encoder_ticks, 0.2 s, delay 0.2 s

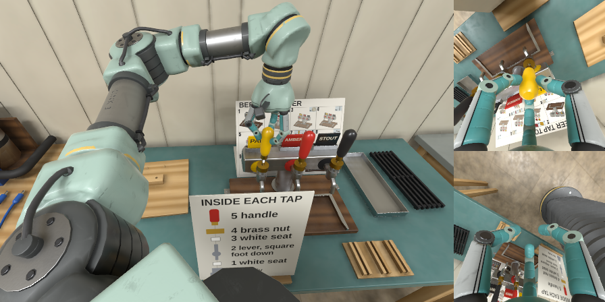R joints 120 54 -98 119 -107 118 63, 396 -259 369, 0 0 -100, -79 62 0, 35, tips 0 -25 147, 22 13 147, -22 13 146. L joints 104 54 -89 105 -122 124 147, 470 298 328, 0 0 -100, -75 67 0, 26, tips 0 21 146, 19 -11 146, -18 -10 146. Torso joints 389. Base. Head 45 42. Camera 85 59 671, 52 53 -67, 71 -71 0
3411,2668,933,3405,831,3387,2766,35,0,-25,147,22,13,147,-22,13,146,3234,2661,1035,3240,659,3456,3722,26,0,21,146,19,-11,146,-18,-10,146,389,0,0,2048,2559,2525

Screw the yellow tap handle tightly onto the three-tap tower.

3411,2668,933,3405,831,3387,2766,35,0,-26,147,22,13,147,-23,13,147,3222,2663,1037,3246,657,3446,3730,11,0,13,143,10,-6,142,-8,-4,141,389,0,0,2048,2559,2525
